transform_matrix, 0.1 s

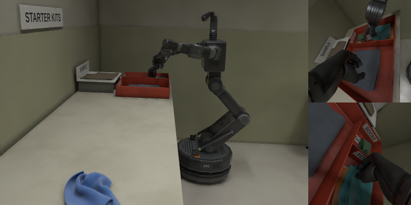R 510 -111 64, -8 -27 -96, 99 -15 -4, 3, tips 12 35 125, 19 52 126, 4 53 126, -13 47 122, -28 49 110. L 437 183 222, 0 0 -100, -67 74 0, 22, tips 15 -28 124, 21 -66 125, 4 -65 125, -12 -66 122, -27 -68 109. Base. Camera 353 2419 602, 5 -96 -29, -100 -6 4
right matrix: 0.134 0.987 -0.083 0.510 0.952 -0.152 -0.267 -0.111 -0.276 -0.043 -0.960 0.064; gripper: 0.003; thumb: 0.012 0.035 0.125; index: 0.019 0.052 0.126; middle: 0.004 0.053 0.126; ring: -0.013 0.047 0.122; little: -0.028 0.049 0.110
left matrix: -0.741 -0.672 0.000 0.437 -0.672 0.741 -0.001 0.183 0.000 -0.001 -1.000 0.222; gripper: 0.022; thumb: 0.015 -0.028 0.124; index: 0.021 -0.066 0.125; middle: 0.004 -0.065 0.125; ring: -0.012 -0.066 0.122; little: -0.027 -0.068 0.109
base: 0.000 0.000 0.000

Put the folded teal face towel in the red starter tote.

right matrix: 0.145 0.988 -0.046 0.515 0.951 -0.152 -0.271 -0.109 -0.275 -0.005 -0.961 0.066; gripper: 0.000; thumb: 0.017 0.062 0.115; index: 0.019 0.038 0.120; middle: 0.005 0.045 0.123; ring: -0.013 0.048 0.122
left index: 0.021 -0.066 0.126; middle: 0.004 -0.066 0.125
